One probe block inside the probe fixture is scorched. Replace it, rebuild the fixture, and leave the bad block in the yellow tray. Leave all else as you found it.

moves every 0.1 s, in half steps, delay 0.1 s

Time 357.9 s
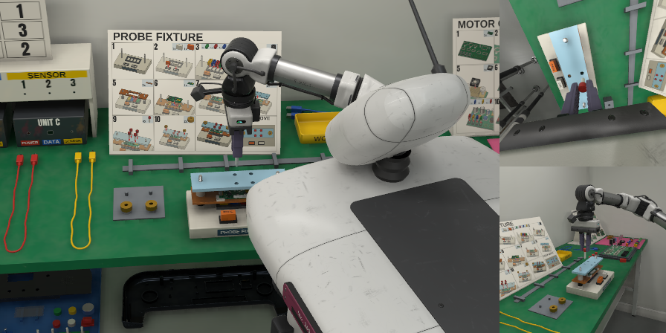C536 R503759617500600500489500599015e585718583

R562484533
R573494538
R578498538
R578500538
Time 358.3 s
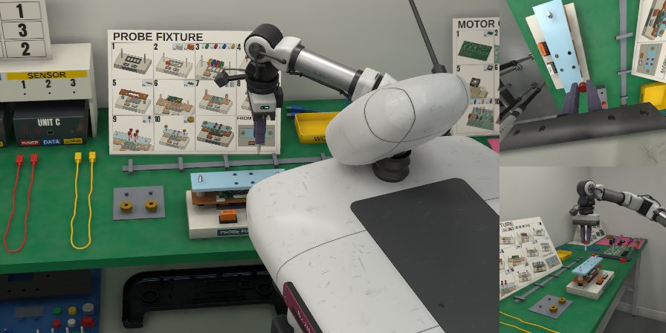C536 R517756624499600500489500599015e591717579

R578502538
R577506540
R575512539
R567530536
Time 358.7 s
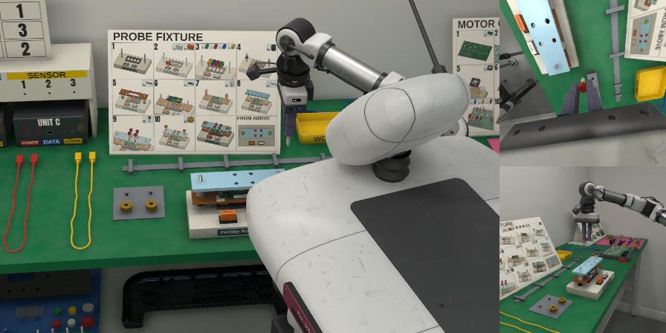C536 R533757633499600499489501599015e599720576

R557548530
R537562520
R518568509
R507560504
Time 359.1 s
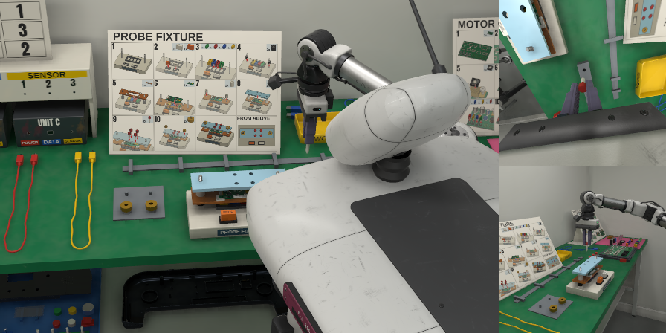C536 R543768638500600499489501599015e604726574

R503550502
R500536500
R498528499
R498520499
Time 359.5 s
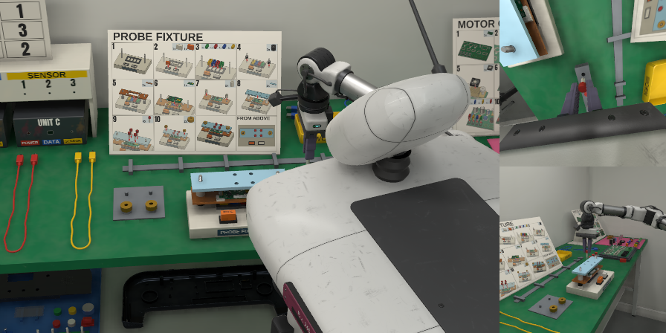C536 R544777639500600500489500599015e606731574

R500514500
R500508500
hold
hold
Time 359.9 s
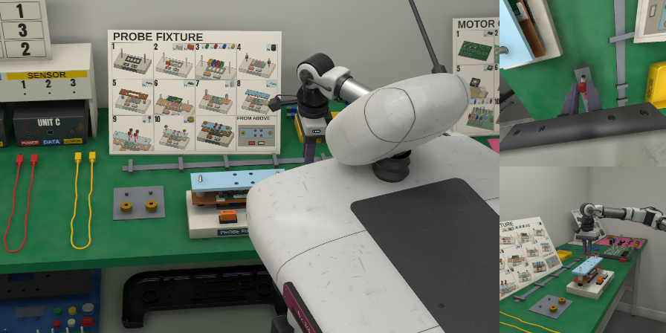C536 R544780638500600500489500599015e607733575

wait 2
R499502502
R499504502
R499506502
R500506500
R500508500
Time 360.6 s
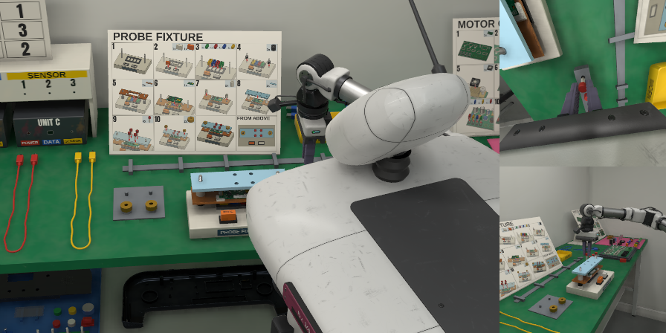C536 R544781639500600500489500599015e607733575

R500510500
R500510500
R500510500
R500512500
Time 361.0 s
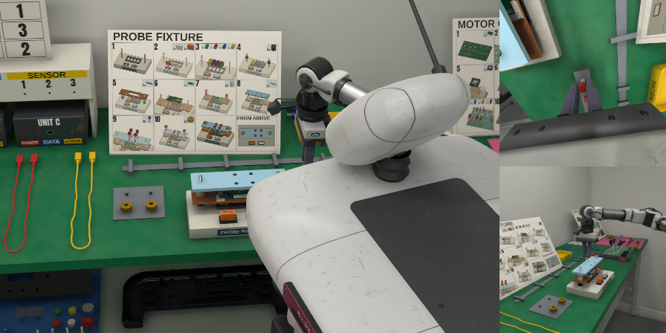C536 R544783639500600500489500599015e607734575

R500512500
R500510500
R500510500
R500510500
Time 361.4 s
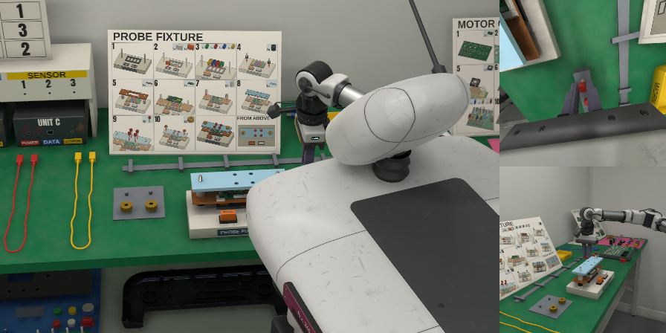C536 R544785639500600500489500599015e607735575

R500512500
R499512502
R499510502
R500510500
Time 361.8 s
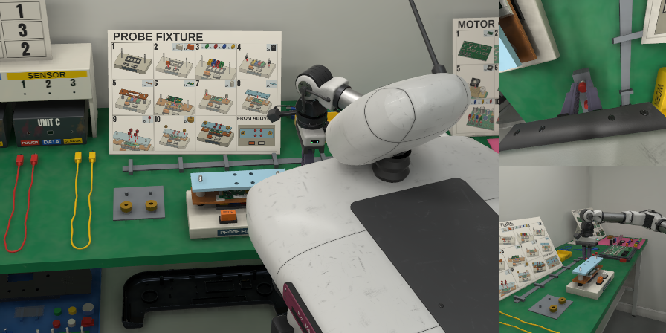C536 R544788639500600499489500599015e607736575

R500508500
R500500500
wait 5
R500500500500500500515
R500500500500500500507
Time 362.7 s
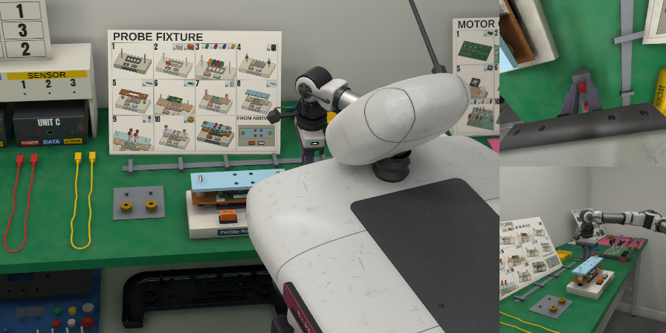C536 R544788639500600500489500599015e607737575

hold
hold
R500500500500500500496
hold
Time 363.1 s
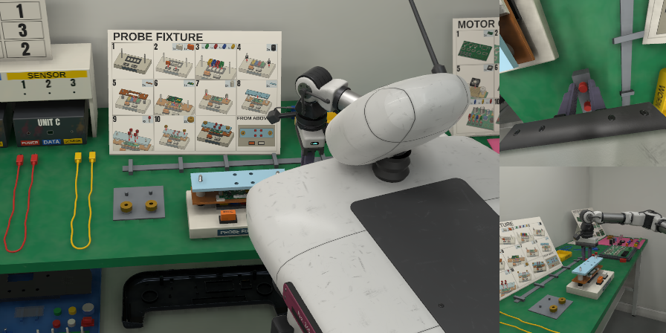C536 R544789639500600500489500599022e607737575

hold
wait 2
R500500500500500500496
hold
hold
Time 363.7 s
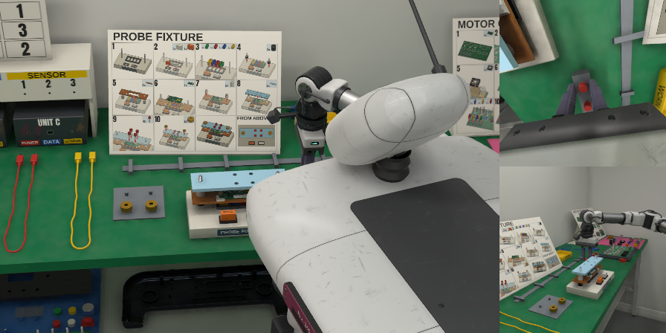C536 R544789639500600500489500599025e607737575

R500494500500500500506
R500486500
R500476500
R500468500
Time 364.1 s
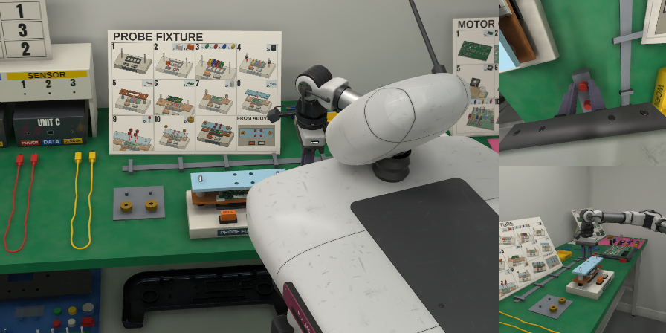C536 R544787639500600500489500599021e607736575

R498456499
R496444500500500500540
R485432493500500500540
R474430484500500500534
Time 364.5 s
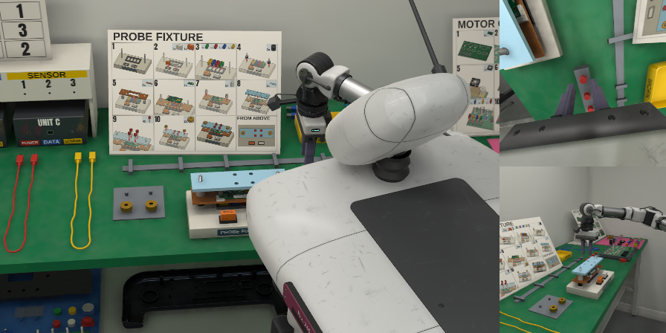C536 R543778639500600500489500599036e606731575

R455444470
R436464459
R426484453
R424494451
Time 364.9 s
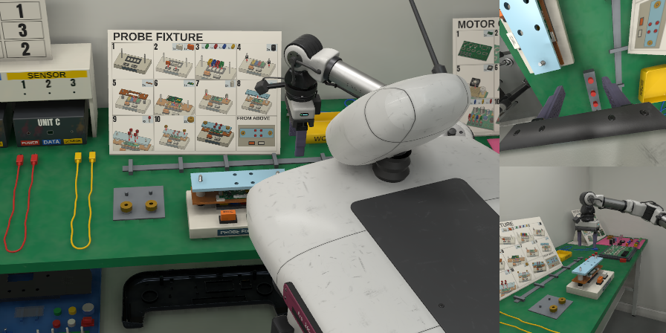C536 R534766633500600500489500599070e602725576

R424498451
R428500454
R429502455
R431502456
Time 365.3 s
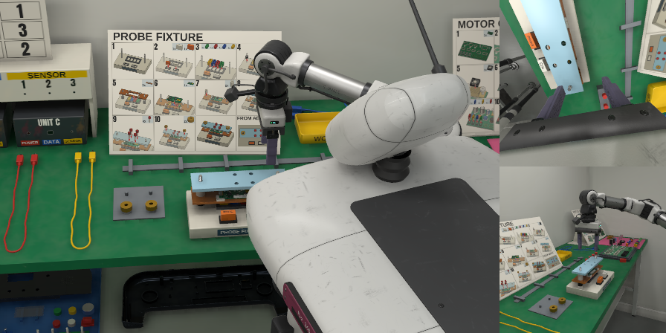C536 R518765622500600500489500599070e596722579

R441512462
R455524470
R474528482
R489526491
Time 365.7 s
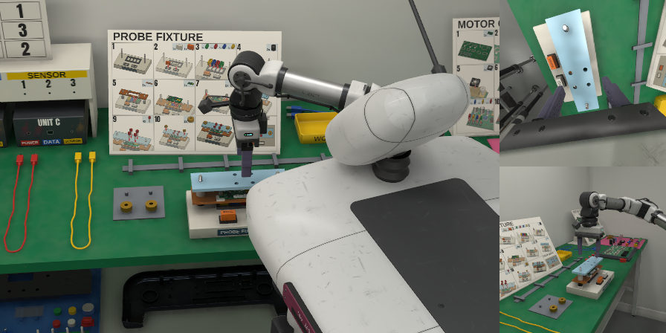C536 R506768614500600500489500599070e589721582

R497522498
R498518499
hold
R500502500
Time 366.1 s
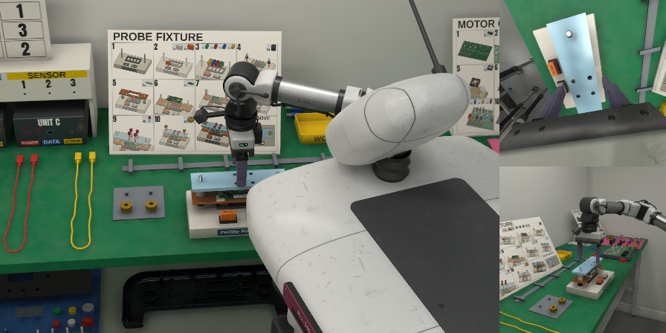C536 R504773613500600500489500599070e589723583

hold
hold
R500506500
R500512500
R500518500
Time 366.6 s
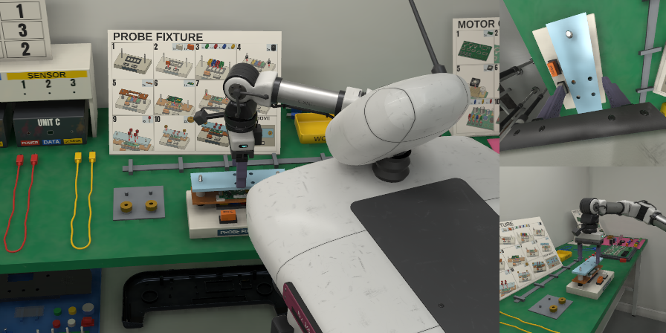C536 R504773613500600500489500599070e589723583

R500518500
R500516500
R500514500
hold
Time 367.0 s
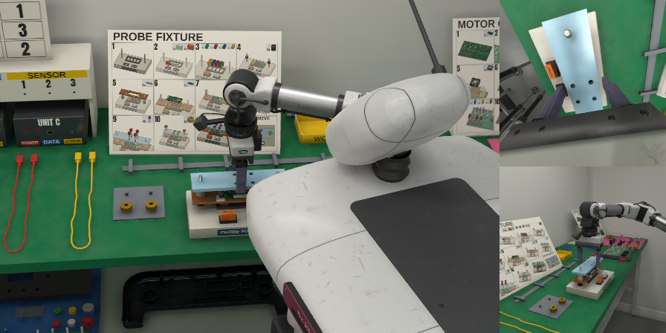C536 R504777613500600500489500599070e589725584

hold
R500500500
hold
R500500500500500500492
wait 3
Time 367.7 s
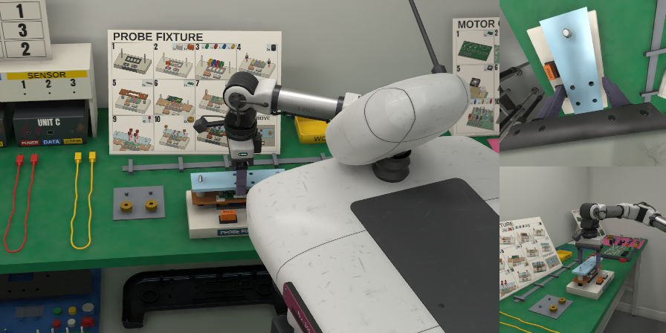C536 R504778613500600500489500599070e589726584

R500500500500500500492
R500500500500500500492
R500500500500500500492
hold
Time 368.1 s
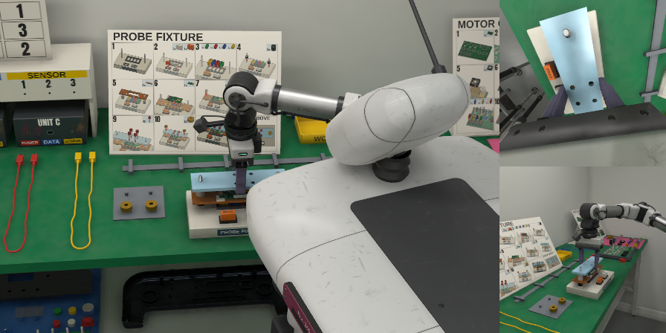C536 R504778613500600500489500599057e589726584

R500500500500500500492
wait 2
R500498500
R500496500
R501492498
R501490498
R500490500
R500492500
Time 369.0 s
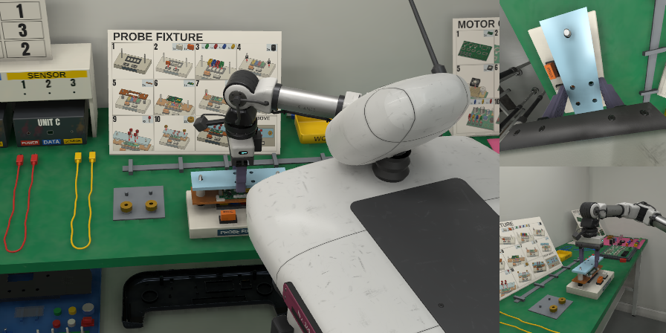C536 R504777613500600500489500599057e589725584

R500492500
R500492500
R500490500
R500490500
